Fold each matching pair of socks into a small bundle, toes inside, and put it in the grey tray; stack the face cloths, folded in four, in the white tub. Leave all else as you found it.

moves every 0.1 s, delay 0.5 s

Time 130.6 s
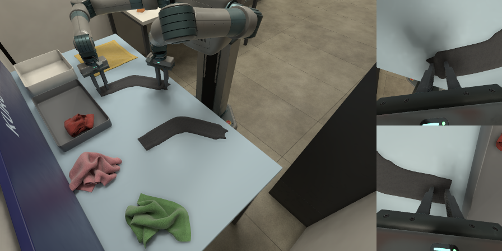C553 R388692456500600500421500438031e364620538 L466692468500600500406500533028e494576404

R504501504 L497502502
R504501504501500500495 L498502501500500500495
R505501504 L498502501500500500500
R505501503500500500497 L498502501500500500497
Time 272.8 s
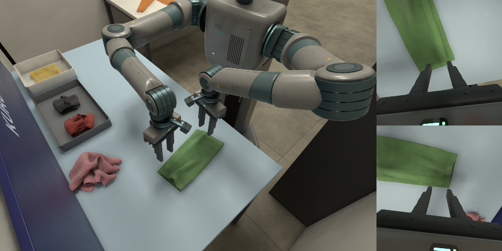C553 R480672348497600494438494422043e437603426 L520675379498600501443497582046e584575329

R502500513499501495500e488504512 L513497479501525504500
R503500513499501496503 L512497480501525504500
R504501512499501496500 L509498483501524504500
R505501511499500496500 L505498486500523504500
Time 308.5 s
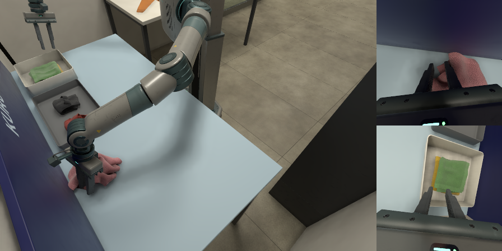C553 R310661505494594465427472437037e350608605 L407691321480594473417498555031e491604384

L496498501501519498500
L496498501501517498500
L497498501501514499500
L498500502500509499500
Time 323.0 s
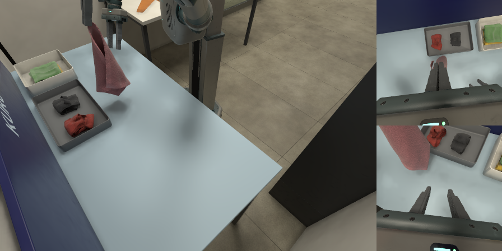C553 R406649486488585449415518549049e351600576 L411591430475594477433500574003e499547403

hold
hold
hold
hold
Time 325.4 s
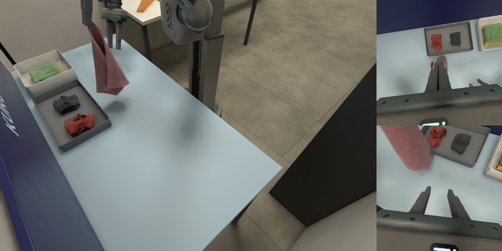C553 R406649486488585448414518548049e351601577 L411591430474594478435500576003e499548402

R482493488494486504497 L502499503500517500500e506509494
R482492487494485504500 L502499502500519500500
R482493487494485504500 L502498503500520500500
R482493487494484504500 L502498503500521500500
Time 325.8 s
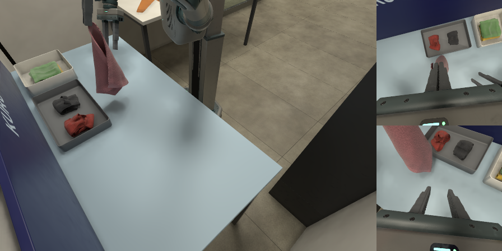C553 R402647483492582443409517538049e350603582 L412591431472594481445500583003e501550400

R482493486493485504500 L503499503500522500500
R482493486493485504500 L503499503500523500500
R483494487493485503500 L503499503499523500500
R484494487494486503500 L503499503500524500500
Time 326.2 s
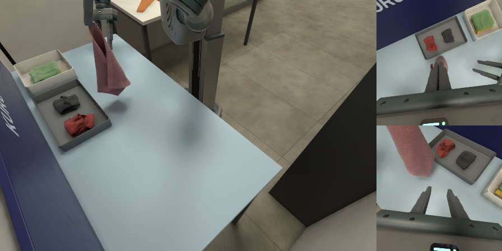C553 R396645479498578438404515522046e349606589 L412591431469594487461500592003e503553398

R486495488494486503500 L503499503500524500500e503511493
R488495487494487503500 L503499503500524500500
R490496486493488502500 L503499503500524500500
R493496484493488502500 L503499504500524501500
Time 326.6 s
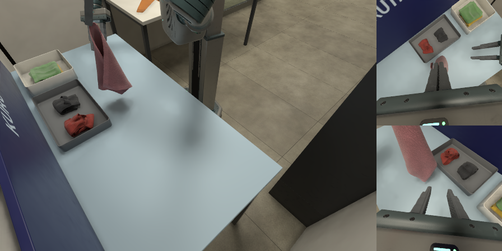C553 R391644474506574433401512505046e349610593 L413591431466594495484500599003e504557396

R495497483493487502497 L502499503500524501500
R497497481493487501500 L502499503500524500500
R498497479492487501500 L503499503500523500500
R499496477492487501500e501512486 L503499503500522500500
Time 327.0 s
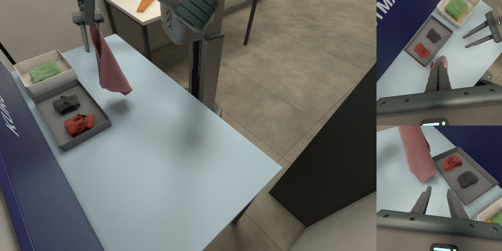C553 R387643470513571431401510492046e349612595 L413591432466594502506500600003e505560394

R501496477492487501500e502514483 L503499503500522500500e495506498
R502496477493487500500e502513481 L502499503500521500500
R503496477493488500500e503517479 L502498503500520500500
R503497478493488500497e504518477 L502499503499518500500
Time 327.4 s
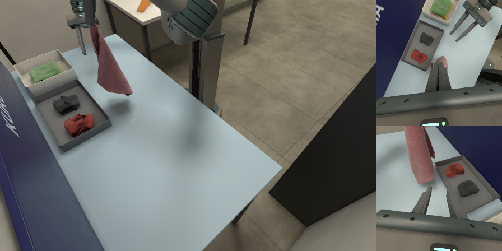C553 R385642465521566428403507478043e349616594 L414591433468594511531500595003e505563392

R503497479493489500500e504517479 L502499503499517500500
R503497481494490500500e504514480 L502499503499515500500
R504497483494492500500e504513481 L502499503500514500500
R503497486495493500500e504511483 L502498503500512500500
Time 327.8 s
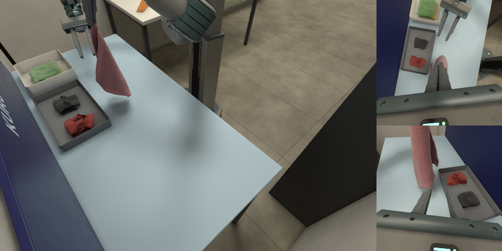C553 R385641456533560427408504462043e350620587 L414591433472594519555499584003e504566391

R502497489496494500500e504511485 L502498503500510500500
R502498494 L501498503500507500500
L501499502
hold
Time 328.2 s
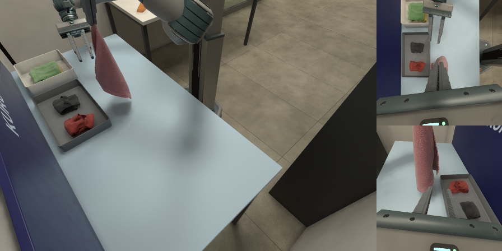C553 R386641450541555428412502452040e351625581 L415591433475594523568500573003e502567391

hold
hold
hold
hold
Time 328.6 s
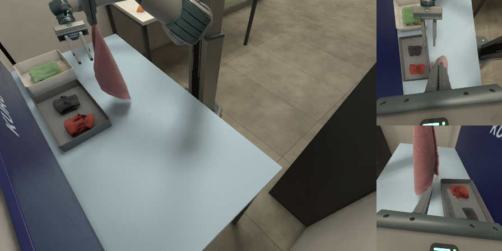C553 R387640447545553428415500447040e352627578 L415591434477594525574500567003e501567391

hold
hold
hold
hold
hold
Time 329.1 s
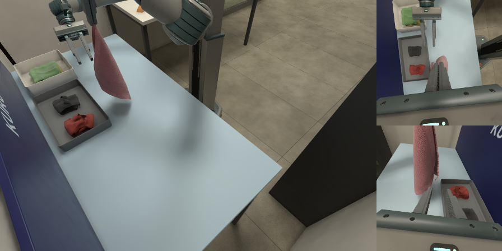C553 R387640447545553428415500447040e352627577 L415591434477594526575500567003e501568391

hold
hold
hold
R502499497
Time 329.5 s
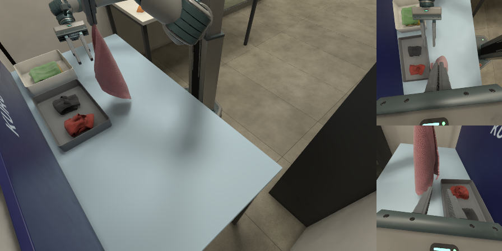C553 R387640447545553428415500447040e352627577 L415591434477594526574500567003e501568391

R505500493499501500497
R508500488499502499500
R509501484498503499497
R510501482498503499500
R511502481498503499500
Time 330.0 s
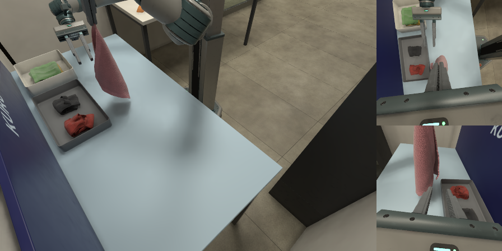C553 R387640447545553428415500447040e352627577 L415591434477594526574500567003e501568391

R512502481498503499500
R512502482
R511502483
R511502484
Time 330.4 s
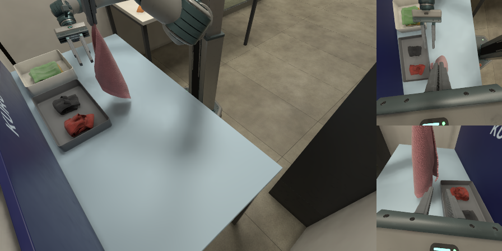C553 R388641444544552427414500448035e353628575 L415591433477594526574500567003e501568391

R510503485
R511503486
R510504487e504498486
R509504488e504499487
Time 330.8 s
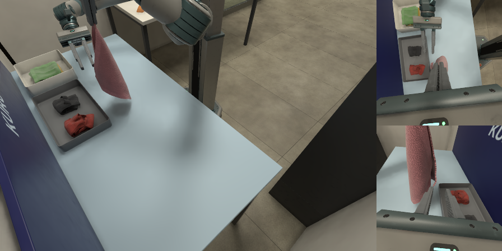C553 R392642437542550425413500451035e354629570 L415591433477594526574500567003e501568391

R508504489
R507505491
R506506493
R506507494
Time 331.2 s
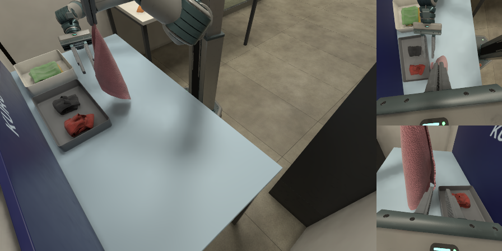C553 R395643432542550424413500451035e356629564 L415591433477594526574500567003e501567391

R505507495
R504508496
R503507497
R503506498
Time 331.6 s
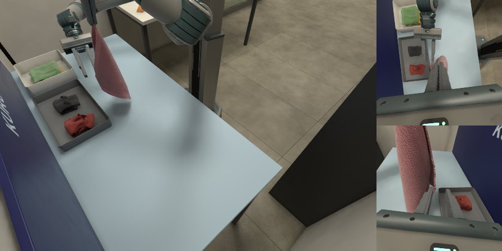C553 R397644428542550424413500451035e356629561 L415591434477594526574500567003e501567391

hold
hold
R501500501
hold
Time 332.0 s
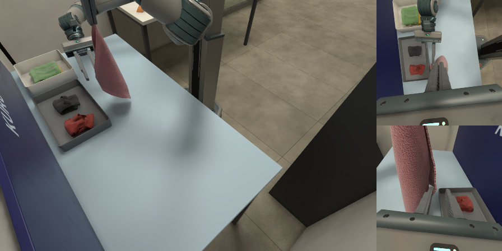C553 R399647426542550424413500451035e357631559 L415591433477594526574500567003e501567391

hold
R502500502500500500492
R503500503500500500486
R504500503
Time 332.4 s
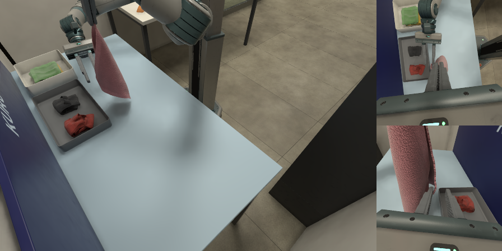C553 R399649425542550424413500451035e358631559 L415591434477594526574500567003e501567391

R504500503500500500493
R505501503
R505501503500500500495
R505501504
R504501504500500500497
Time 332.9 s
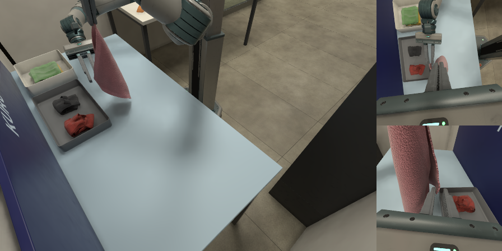C553 R400649425542550424413500451021e358632559 L415591434477594526574500567003e501567391

hold
R502500502500500500506
hold
R501499501500500500495
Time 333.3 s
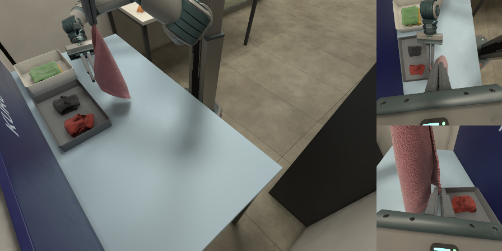C553 R401650426542550424413500451008e358632559 L415591434477594526574500567003e501567391

hold
hold
hold
hold
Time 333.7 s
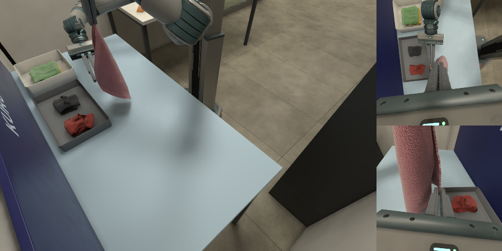C553 R402650426542550424413500451009e358632559 L415591434477594526574500567003e501567391

hold
hold
hold
hold
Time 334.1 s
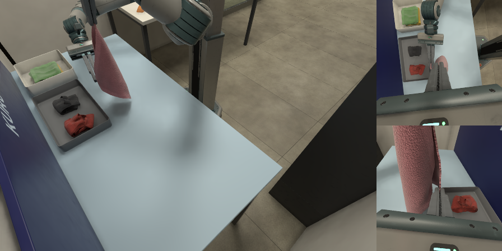C553 R402650426542550425413500451003e358632559 L415591434477594526574500567003e501567391

R499497504501500501500 L501498501498505502500
R496496507502499502500 L502498500497510503500
R493494510503499502500 L503498499496515504500
R492494511504498503500 L504498498496517504500
R491493512505498503500 L504498498495518505500
R490492513506498504500 L504498497495519505500
R489491514506498504500 L504498497495519505500
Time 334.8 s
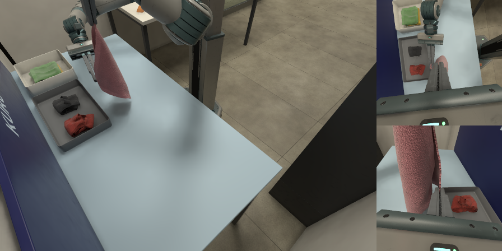C553 R402650426542551425413500451003e358632559 L415591433477594525576501565003e501567391

R489490515507498504500 L504499497495519505500
R488489515507497504500 L504499497495519505500e501504498
R487488516508497504500 L504500496494520505500
R487488517508497505500 L505501496494520505500
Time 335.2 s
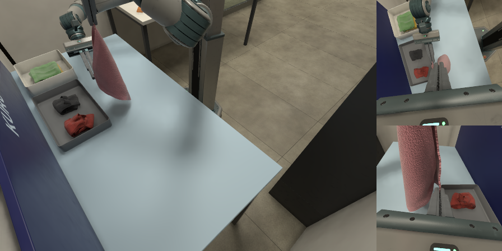C553 R398648430542556428414500450003e356627560 L416591432477594525587508549003e501569390

R487487517508497505500 L504501496494521506500
R487487518508497506500 L504502496495521506500
R487486518508496506500 L503503496495521506500
R487486518509496506500e500473498 L503504496494521505500e499508497
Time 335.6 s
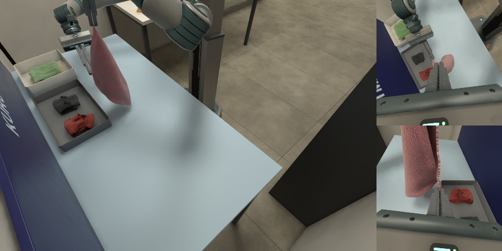C553 R395646433541562433415500448003e356623561 L417591431477594525594514532003e501571390

R486486518509496506500 L503505496494521505500e500506498
R487485519509496506500 L503506497494521505500
R487485519509497506500 L503507497494521505500
R487485519509497507500 L502508497494522505500
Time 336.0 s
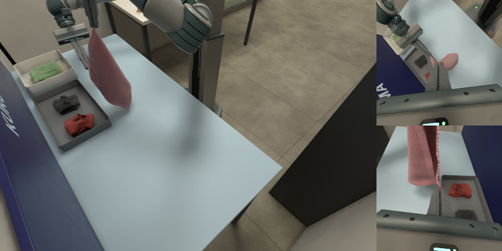C553 R391642438539569440416500445003e355616561 L418592429477594525597521510003e502572389

R488485518509497507500 L501509496494522506500
R488485518509496507500 L500510497494522506500
R489485518509496507500 L500511497494522506500
R489486518509496507500 L500512498494522505500
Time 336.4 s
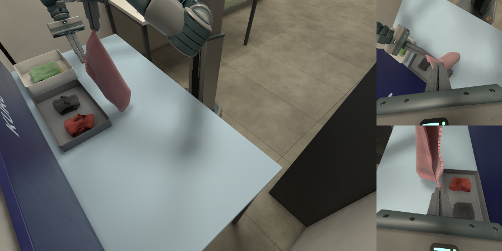C553 R387638443537577448419500442003e355608561 L419594428477594524596526487003e502574388

R489486517509496507500 L500513498494521505500
R490487517509496507500 L499513498494521505500
R490486516509497507500 L499514499495521505500e501510497
R492487516509497507500 L498515499495522505500e501510497
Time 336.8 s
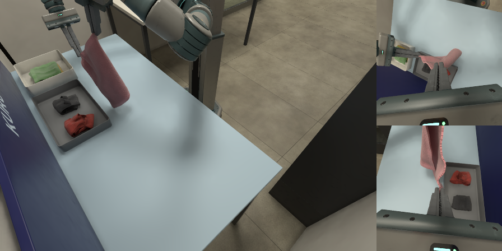C553 R382633449532585458421500439003e356599560 L419597426477595523587531461003e502578387

R492486515508497507500 L498515499495521505500
R493487515508497507500 L498516500494521505500
R493488514507497507500 L497515500494521505500
R493489513507497507500e508481493 L497516501494521505500
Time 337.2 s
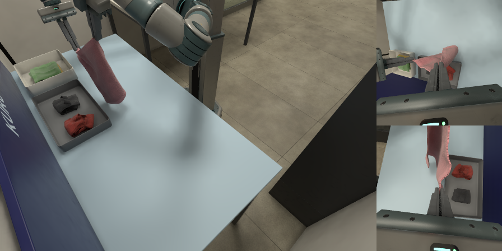C553 R379630453528590466423500436003e357594558 L419601425478595523576532443003e502581386

R494489512507496507500 L496515501495521505500
R495489512507497506500 L496515501495520505500
R496489511506497506500 L497515501495520505500
R496491511506497506500 L497514502495520505500
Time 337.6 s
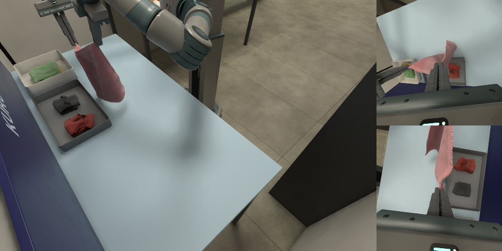C553 R377626457522594475425500434003e359587556 L418606424478595523559532426003e503584385

R496491510505497506500 L496514502495519505500
R497491509505498505500 L496512502495519504500
R498492508505498505500 L496512502495518504500e497506499
R498492507504498504500 L497510503495518504500e496503500
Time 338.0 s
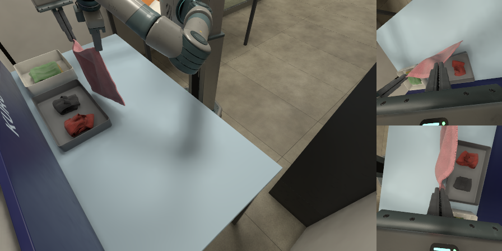C553 R375623461516597483427500431003e361581555 L417611424478595522539530413003e502587384

R499493506503498504500 L497509503495517504500
L498506502497513503500
L499503502
hold
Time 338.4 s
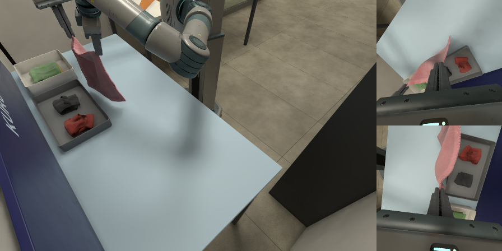C553 R373620464511599489429500429003e364577553 L415616424478595522517526405003e501590384

hold
hold
R500499502500500500500
hold
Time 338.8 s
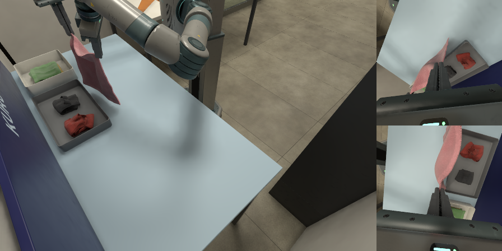C553 R373619465508599492430500428003e365575552 L414619424478595522502523403003e501591384

hold
hold
hold
hold
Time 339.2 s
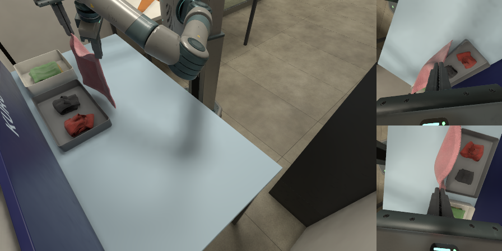C553 R373619465507599492431500428003e365575552 L414619424478595522500523403003e501591384

hold
hold
hold
hold
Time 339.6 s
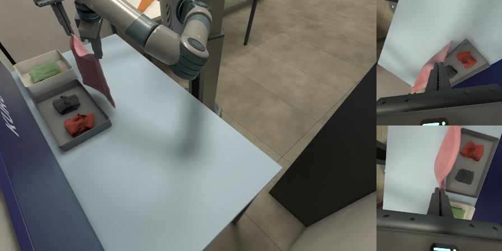C553 R373619465507599493430500428003e365575552 L414619424478595522501523403003e501591384

hold
hold
hold
R501502502 L501502502
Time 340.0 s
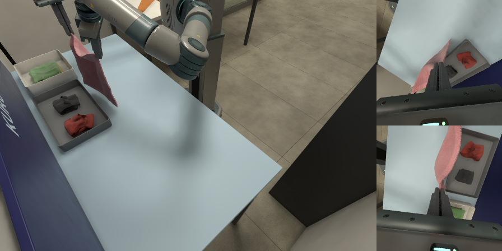C553 R373619465507599493430500428003e365575552 L414619424478595522501523403003e501591384

R500506503501499499500 L502506502500499499500
R499511503 L503511502
R499514504502499498500 L503513502500499498500
R499516504 L503515502501499498500
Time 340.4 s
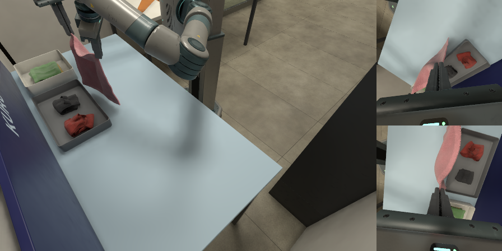C553 R373619465507599493430500428003e365575552 L414619424478595522501523403003e501591384

R499516505502499498500 L504516503501499497500
R500516507502498498500 L506517506501499497500
R503516509502498498500 L508516508501499497500
R507516512503498497500e496509503 L511516512502499496500
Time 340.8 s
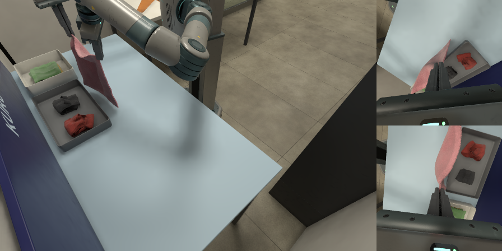C553 R372622465508599494431501428003e364576552 L415622425479595522502523403003e502593383

R510516515503499497500 L514515516502499496500
R514516519504499497500 L517516520503499496500
R517516522504499496500 L519516523503499496500
R519516524504498496500 L521516525504499495500
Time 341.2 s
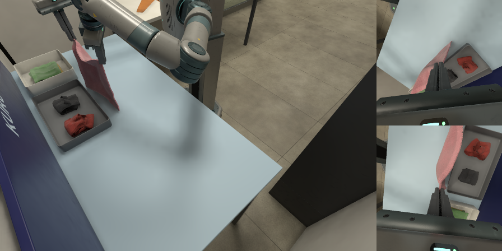C553 R372627466511599496432504427003e363580552 L416627426481596523503524403003e502595383

R519517525504498496500 L522517526504499495500e508504499
R519517524505498496500 L522517526504499494500e506504499
R519518524505499496500 L522517525504499495500
R519518523505499495500 L521518524504499495500
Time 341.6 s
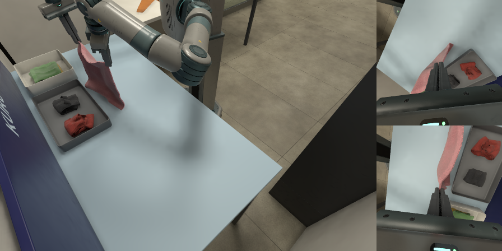C553 R376632471513599500433509426003e361582555 L421632430485596525506526404003e504597382

R518520523505499495500 L520519523504500495500
R518520522505499495500 L520520523504500494500
R518521522505499495500 L519521523504500494500
R518522522505499495500e495514507 L519522524504500494500
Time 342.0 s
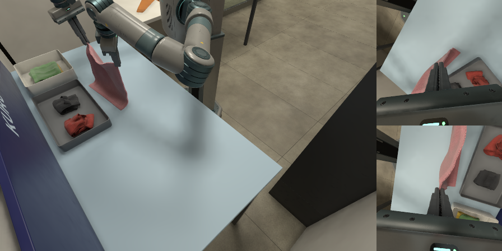C553 R381638478517598504435515426003e359586558 L427638438490595529509529405003e506598382

R518522522505499495500 L519522523505500495500
R517522522506499495500 L519522523505500495500
R517522522506499496500 L518521522505499495500
R517520521505499496500 L517520521504499495500
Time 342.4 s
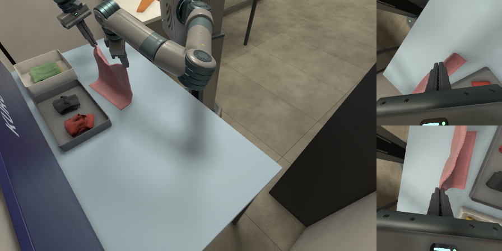C553 R386643484521597509436521426003e357590561 L432643444494595532510532406003e508600382

R516519520505500496500 L517519520504499495500
R516519519504500496500 L516519519504500495500
R515518518504500496500 L516518519504500495500
R515518518504500496500 L515518518503500495500e498506500
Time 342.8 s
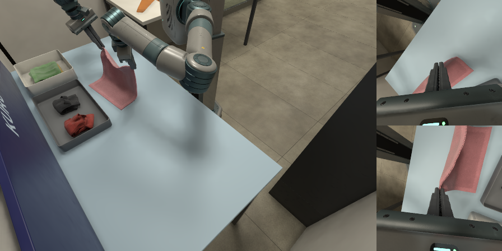C553 R392651491527595515438529427003e355595563 L439651451500593537513537408003e509604382

R514517518504500496500 L514517518503500496500
R513516517504500497500 L513516517503499496500
R512515516503500497500 L512514515503499496500
R511513514503500498500 L511512513
